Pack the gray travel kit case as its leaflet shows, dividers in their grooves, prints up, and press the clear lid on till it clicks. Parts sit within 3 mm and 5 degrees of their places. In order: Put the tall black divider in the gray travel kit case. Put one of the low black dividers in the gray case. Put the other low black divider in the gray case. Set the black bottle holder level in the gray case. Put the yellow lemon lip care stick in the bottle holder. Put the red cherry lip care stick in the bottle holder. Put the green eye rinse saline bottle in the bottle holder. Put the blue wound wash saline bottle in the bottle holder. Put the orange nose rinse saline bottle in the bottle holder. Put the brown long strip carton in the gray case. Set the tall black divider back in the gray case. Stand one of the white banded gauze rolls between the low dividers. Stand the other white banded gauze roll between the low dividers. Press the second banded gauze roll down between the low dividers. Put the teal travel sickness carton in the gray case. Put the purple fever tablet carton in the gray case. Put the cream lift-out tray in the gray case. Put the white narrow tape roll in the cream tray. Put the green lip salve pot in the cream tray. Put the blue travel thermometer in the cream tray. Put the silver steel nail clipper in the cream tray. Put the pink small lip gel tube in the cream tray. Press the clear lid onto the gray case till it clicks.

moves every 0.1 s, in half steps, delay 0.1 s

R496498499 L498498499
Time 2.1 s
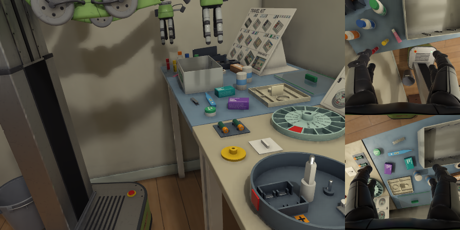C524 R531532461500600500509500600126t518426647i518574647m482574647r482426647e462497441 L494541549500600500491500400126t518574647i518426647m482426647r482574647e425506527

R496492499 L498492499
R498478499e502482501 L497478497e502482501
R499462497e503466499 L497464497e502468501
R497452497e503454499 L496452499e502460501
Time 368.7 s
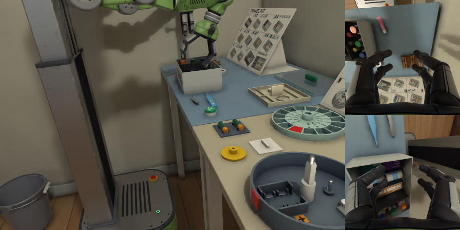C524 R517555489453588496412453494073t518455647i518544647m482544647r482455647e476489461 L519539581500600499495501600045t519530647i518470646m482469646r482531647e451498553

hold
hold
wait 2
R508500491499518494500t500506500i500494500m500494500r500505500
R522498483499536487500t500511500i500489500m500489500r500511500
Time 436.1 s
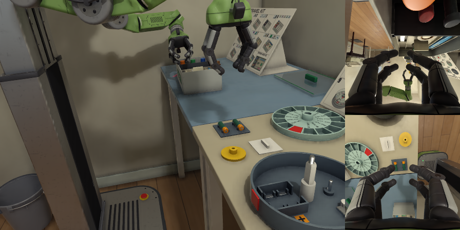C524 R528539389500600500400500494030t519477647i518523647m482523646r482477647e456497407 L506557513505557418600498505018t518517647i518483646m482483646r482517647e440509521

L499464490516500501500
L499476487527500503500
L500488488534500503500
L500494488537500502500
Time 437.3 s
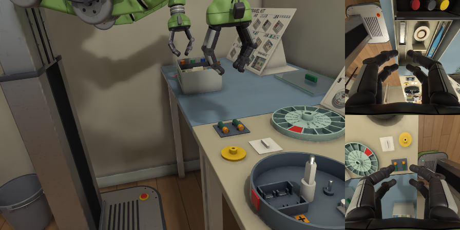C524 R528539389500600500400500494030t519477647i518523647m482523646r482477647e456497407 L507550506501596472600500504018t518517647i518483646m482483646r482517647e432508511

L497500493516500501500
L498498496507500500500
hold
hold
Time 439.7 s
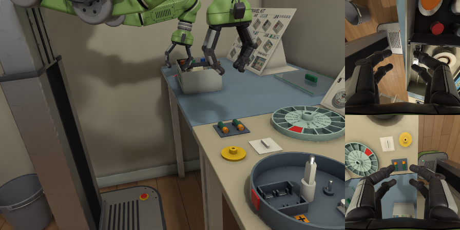C524 R529539389500600500400500494030t519477647i518523647m482523646r482477647e456497407 L500566513470594485595531500046t518531647i518469646m482470646r482530647e442506512

hold
hold
Lt500501500
hold
L497500498
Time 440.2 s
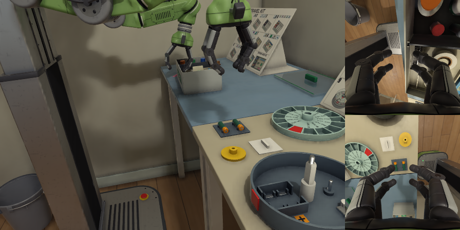C524 R528539389500600500400500494030t519477647i518523647m482523646r482477647e456497407 L500567513470594486595530500045t518530647i518469646m482470646r482530647e442507512

L496500495
L497500493
Re500502500 L499502494e503490499
Lt500502500
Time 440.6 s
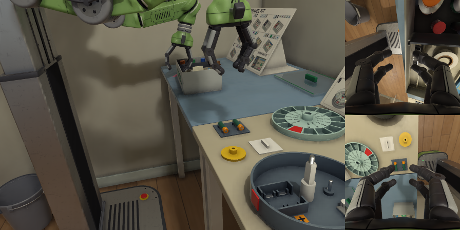C524 R528539389500600500400500494030t519477647i518523647m482523646r482477647e456497407 L500567512470594486595530500044t519529646i518469646m482470646r482530647e442507512

hold
hold
Lt500503501
hold
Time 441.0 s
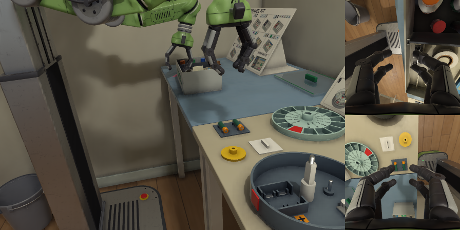C524 R528539389500600500400500494030t519477647i518523647m482523646r482477647e456497407 L500567512470594486595530500044t519529646i518469646m482470646r482530647e442506512

hold
L497496501t500504501
L497490501
L498484499
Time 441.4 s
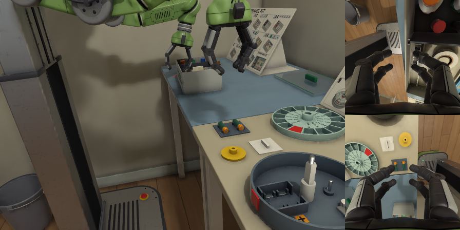C524 R528539389500600500400500494030t519477647i518523647m482523646r482477647e456497407 L500566512470594486595530500045t519530647i518469646m482470646r482530647e442506512

L498480499t500501500
L498466499t500498500
L497456501
L497458501
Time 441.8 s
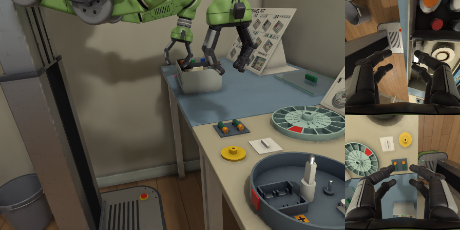C524 R529539389500600500400500494030t519477647i518523647m482523646r482477647e456497407 L500561512470594486595530500047t519532647i518469646m482470646r482530647e441503512

L497470501
L500484500
hold
hold
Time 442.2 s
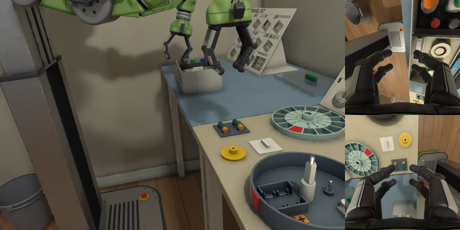C524 R528539389500600500400500494030t519477647i518523647m482523646r482477647e456497407 L500555512470594485595530500046t519531647i518469646m482470646r482530647e442498512

L497498501
hold
hold
hold
L516494494500498488500t500496500i500502500m500502500r500497500
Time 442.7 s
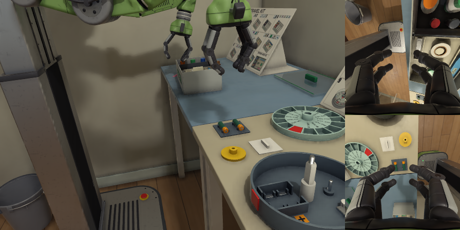C524 R528539389500600500400500494030t519477647i518523647m482523646r482477647e456497407 L500555512470594485595530500046t519531647i518469646m482470646r482530647e442498512

L531486484501498477500t500491500i500508500m500508500r500491500
L527482477501496468500t500487500i500512500m500512500r500488500
L512480474501494465500t500494500i500512500m500512500r500489500
L504482479502496471500t500494500i500505500m500505500r500494500
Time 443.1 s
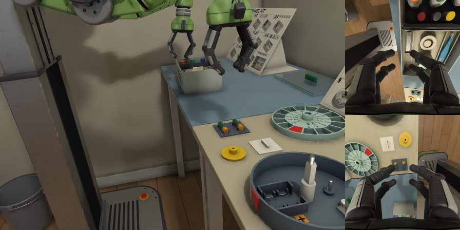C524 R529539389500600500400500494030t519477647i518523647m482523646r482477647e456497407 L505553508488598486599513502027t519520647i518478647m482478647r482521647e438502511

L506488487501498479500t500498500r500499500
L504494493499498490500t500492498i500507498m500507498r500492497
Lt500499500i500502500m500502500r500499500
L500500500
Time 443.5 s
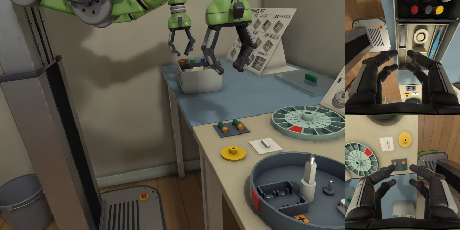C524 R528539389500600500400500494030t519477647i518523647m482523646r482477647e456497407 L507550505501599486600500504015t519515646i518484646m482484646r482515646e432506510

hold
Lt500501500
hold
hold
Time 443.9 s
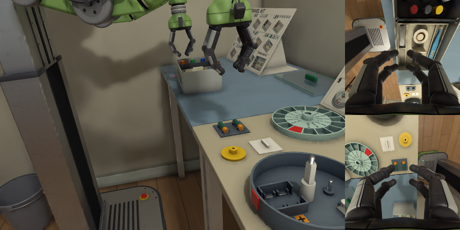C524 R529539389500600500400500494030t519477647i518523647m482523646r482477647e456497407 L507550505501599486600500504017t519517647i518484646m482484646r482516647e432506510

hold
hold
L505500510503482499500t500505500i500495500m500495500r500505500
L512498522503464499500
L517498537503452499500
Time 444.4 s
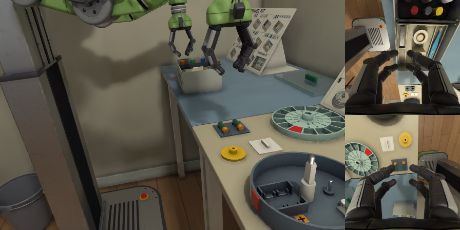C524 R528539389500600500400500494030t519477647i518523647m482523646r482477647e456497407 L508550506501599487600500509019t519518647i518483646m482483646r482517647e432506510

L519498548503444499500
L520498555503442502500
L516498560503442502500
L516498569504442500500
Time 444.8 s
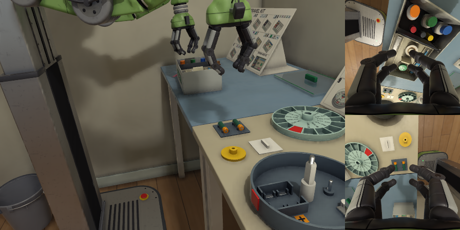C524 R528539389500600500400500494030t519477647i518523647m482523646r482477647e456497407 L512550516505599490588501547027t519521647i518479646m482479646r482521647e434505512

L512500574503442502500
L510498575503442502500
L502498575503440502500
L496498573503440502500
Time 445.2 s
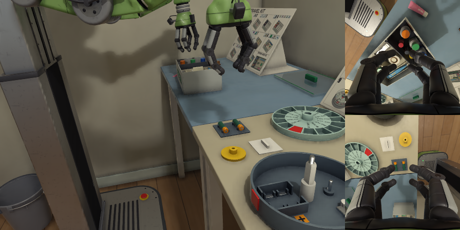C524 R528539389500600500400500494030t519477647i518523647m482523646r482477647e456497407 L515550531506600494559501580027t519522647i518479646m482479646r482521647e438503514

L490498567503442502500
L486502562503444502500
L484510559502442504500
L486526555501442503500
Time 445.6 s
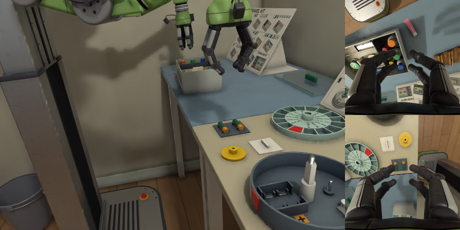C524 R528539389500600500400500494030t519477647i518523647m482523646r482477647e456497407 L514551546505600498519500598027t519522647i518479646m482479646r482521647e440501517

L491542551501444503500
L495560542501446503500
L499568532501450503500
L501558522502462501500
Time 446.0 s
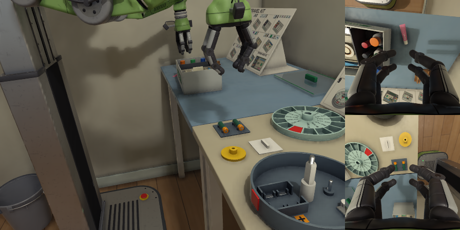C524 R528539389500600500400500494030t519477647i518523647m482523646r482477647e456497407 L512559557503600500476501597027t519522647i518479646m482479646r482521647e443503521

L499536513503476499500
L500516504503490499500
hold
hold
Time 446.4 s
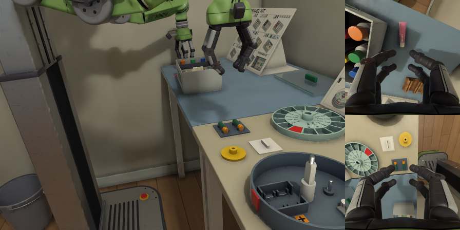C524 R529539389500600500400500494030t519477647i518523647m482523646r482477647e456497407 L512569561501600501457500590027t519522647i518479646m482479646r482521647e444505522

hold
hold
hold
hold
L496522500
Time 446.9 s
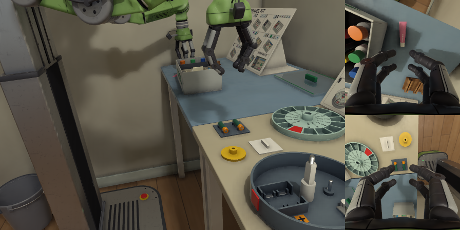C524 R528539389500600500400500494030t519477647i518523647m482523646r482477647e456497407 L512569561502600501457500590027t519522647i518479646m482479646r482521647e444505522

L497546498
L498556499
L498552499498500499500
L498544499
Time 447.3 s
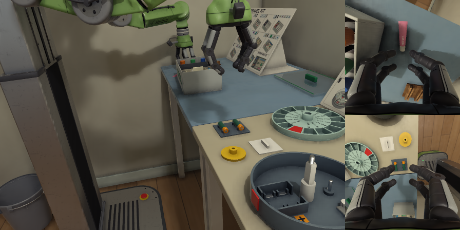C524 R528539389500600500400500494030t519477647i518523647m482523646r482477647e456497407 L512578561501600501457500590027t519522647i518479646m482479646r482521647e444507522

L498530499
L497516498
hold
hold
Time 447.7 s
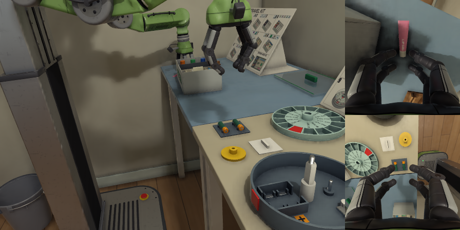C524 R528539389500600500400500494030t519477647i518523647m482523646r482477647e456497407 L512584561502600500457501590027t519521647i518479646m482479646r482521647e445510522

Lt500497500i500502500m500502500r500497500
Lt500495500i500505500m500505500r500495500
Lt500495500r500495500
Lt500495500i500505500m500505500r500494500
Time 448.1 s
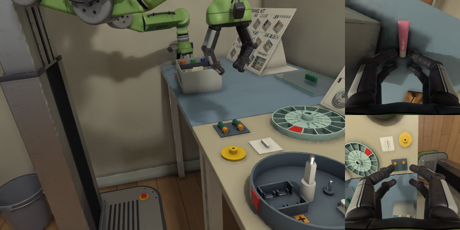C524 R528539389500600500400500494030t519477647i518523647m482523646r482477647e456497407 L512584560502600500457500590021t519518647i518481646m482481646r482518647e445510522

Lt500495500i500505500m500505500r500494500
Lt500495500i500505500m500505500r500494500
Lt500495500i500505500m500505500r500494500
Lt500499500i500500499m500505500r500494500
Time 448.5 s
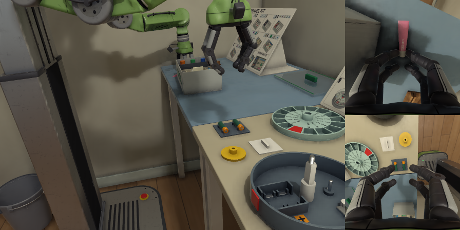C524 R528539389500600500400500494030t519477647i518523647m482523646r482477647e456497407 L512584560502600500457500590011t519513647i518486647m482487647r482512647e445510522

Lt500500499i500500499m500505500r500494499
Lm500505500r500495499
Lm500505500r500497500
Lt500496499i500505499m500504498r500495498
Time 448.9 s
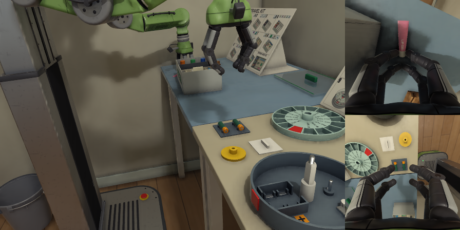C524 R528539389500600500400500494030t519477647i518523647m482523646r482477647e456497407 L512584560502600500457500590012t519513646i518485646m482492647r482506647e445510522

Lt500490496i500513495m500512493r500487493
Lt500484493i500521490m500520488r500479488
Li500522489m500521488r500479487
Lt500485493r500479488
hold
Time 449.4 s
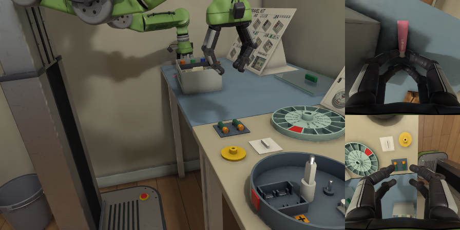C524 R528539389500600500400500494030t519477647i518523647m482523646r482477647e456497407 L512584560502600500457501590008t519511646i518487646m482494645r482504645e445510522

Li500521490
hold
hold
Le500512500
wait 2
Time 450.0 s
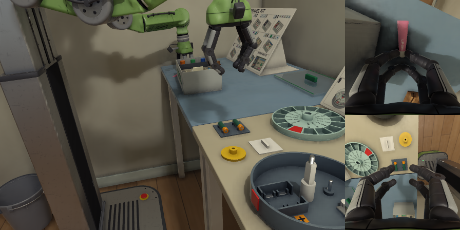C524 R528539389500600500400500494030t519477647i518523647m482523646r482477647e456497407 L512584560502600500457500590008t519511646i518487646m482494645r482504645e444511522

L500470500501504498500
L501440498502510497500
L505414496503518492500
L506402494502524489500
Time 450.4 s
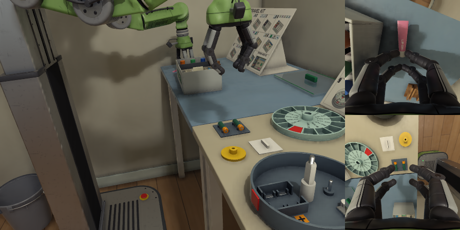C524 R529539389500600500400500494030t519477647i518523647m482523646r482477647e456498407 L512576560504600501462500592008t519511646i518487646m482494645r482504645e443510522

L506394494502528489500
L505394492502528489500
L506396483501530487500
L506404468501534487500
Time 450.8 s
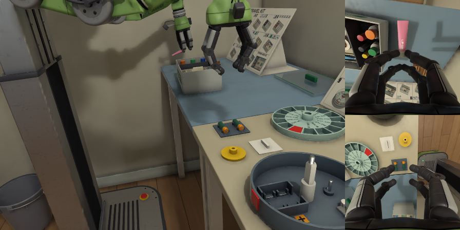C524 R528539389500600500400500494030t519477647i518523647m482523646r482477647e456498407 L514553559513599502481500598008t519511646i518487646m482494645r482504645e440504520

L502426440498540485500
L500452415496546481500
L498476399496544481500
L498492395495542482500
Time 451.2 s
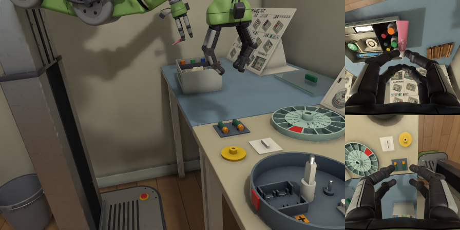C524 R528539389500600500400500494030t519477647i518523647m482523646r482477647e456498407 L516539544526596496512501599008t519511646i518487646m482494645r482504645e434501516

L496502394494540484500
L494502394494540484500
L499502497497502501500
hold
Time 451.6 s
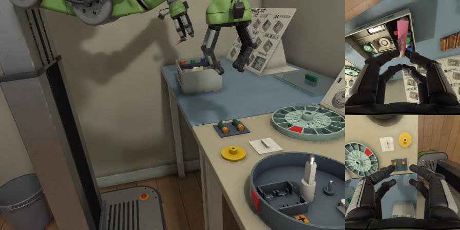C524 R528539389500600500400500494030t519477647i518523647m482523646r482477647e456497407 L516538535531595492525501597008t519511646i518487646m482494645r482504645e429503512

hold
R498500499
hold
L503500502
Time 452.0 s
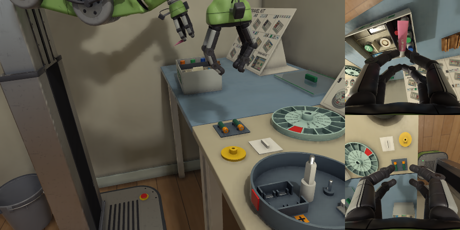C524 R528539389500600500400500494030t519477647i518523647m482523646r482477647e456497407 L516538534531595491525501597008t519511646i518487646m482494645r482504645e429503512

L523500505
L541498507
L545498507
L543498506
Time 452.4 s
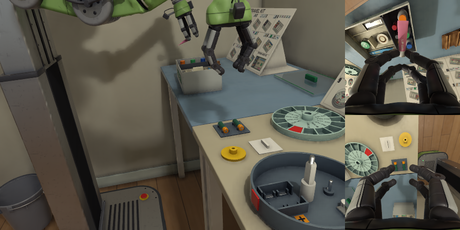C524 R529539389500600500400500494030t519477647i518523647m482523646r482477647e456498407 L522539535530595491525502597008t519511646i518487646m482494645r482504645e434503514

L536498504
R496498500 L524496503
L511498502
hold
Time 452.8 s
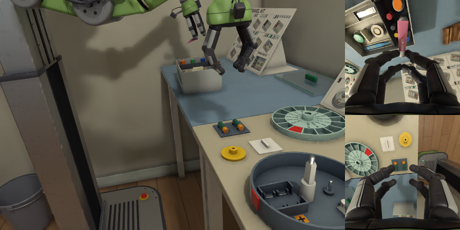C524 R529539389500600500400500494030t519477647i518523647m482523646r482477647e456498407 L529538536530595491525502597008t519511646i518487646m482494645r482504645e441502517

hold
hold
B498498500
B489492500
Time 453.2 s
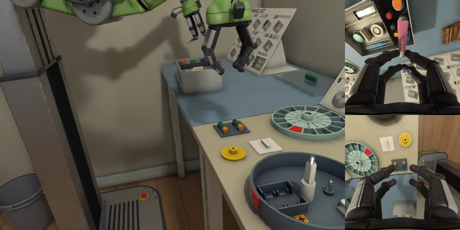C524 R528539389500600500400500494030t519477647i518523647m482523646r482477647e456497407 L529538536530595491525501597008t519511646i518487646m482494645r482504645e441502517

B477485500
B469480500
B471481500
B482488500
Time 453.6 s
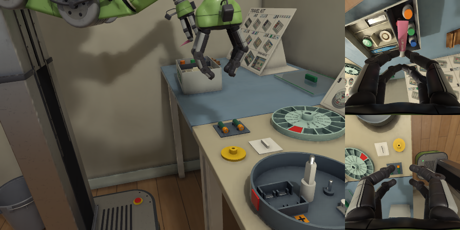C524 R519539381500600500400500494030t519477647i518523647m482523646r482477647e448497401 L521539529531595491525502597008t519511646i518487646m482494645r482504645e433502510

hold
hold
hold
hold
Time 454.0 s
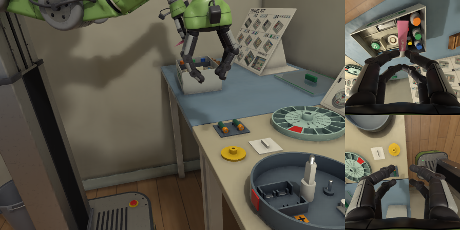C524 R515539378501600501400501494030t519477647i518523647m482523646r482477647e445498397 L517538525531595491525501597008t519511646i518487646m482494645r482504645e430502506

hold
hold
hold
hold
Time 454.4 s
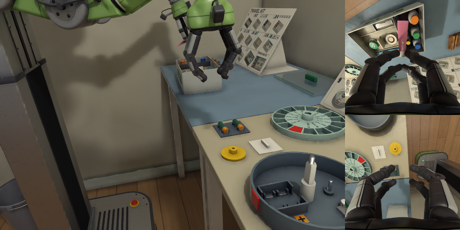C524 R516539379500600500400500494030t519477647i518523647m482523646r482477647e445497397 L518538526531595491525501597008t519511646i518487646m482494645r482504645e429502507

hold
R504500505 L508504503498502499500
L515504491497516493500
L525506476496532488500
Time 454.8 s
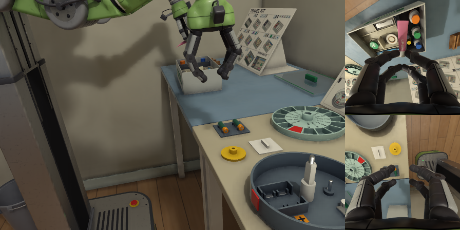C524 R517539379500600500400500494030t519477647i518523647m482523646r482477647e445497397 L519539526531594489527502596008t519511646i518487646m482494645r482504645e430502507

L525506464492542483500
L522506462490546482500
L513508461488546481500
L503510462487546483500
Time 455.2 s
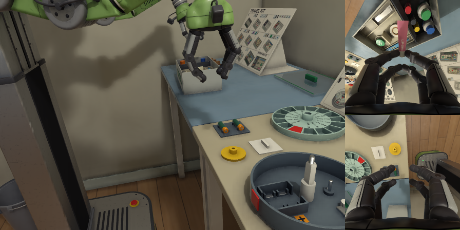C524 R517539379500600500400500494030t519477647i518523647m482523646r482477647e445497397 L525540518536589473556502583008t519511646i518487646m482494645r482504645e432504508

L491510461485546483500
L482508460484546485500
L475508458482546487500
L467510455481548488500
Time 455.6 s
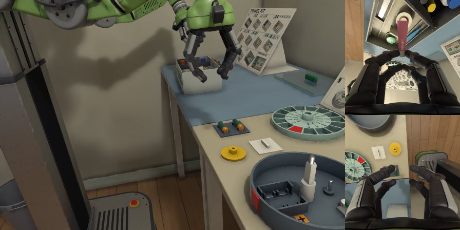C524 R517539379500600500400500494030t519477647i518523647m482523646r482477647e445497397 L523542509533581452581501558008t519511646i518487646m482494645r482504645e432506509

L461510454480548490500
L459508453481546493500
L456510453482546495500
L457510456481542497500
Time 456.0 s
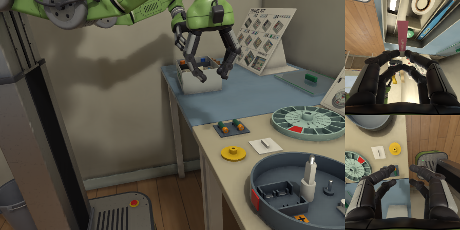C524 R517539379500600500400500494030t519477647i518523647m482523646r482477647e445497397 L514544498518571432596501527008t519511646i518487646m482494645r482504645e432506509

L465506466485532498500
L474504477491522499500
L487500487496512500500
hold
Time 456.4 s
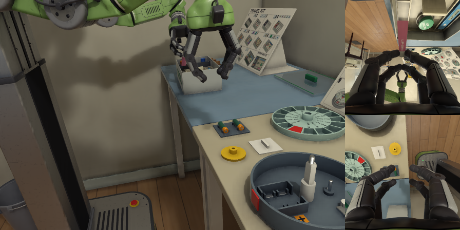C524 R517539379500600500400500494030t519477647i518523647m482523646r482477647e445497397 L508546491504564423600501506008t519511646i518487646m482494645r482504645e434506509

hold
L497500501
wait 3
L499516502500498500500
L501534503
